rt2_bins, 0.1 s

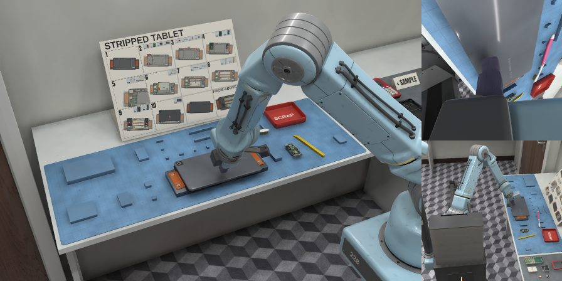R 341 -412 53, -1 -44 -90, -2 -90 44, 0. Base. Camera 740 480 877, -30 -74 -60, -92 39 -2

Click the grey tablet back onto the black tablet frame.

0 129 120 126 148 127 125 255 128 128 128
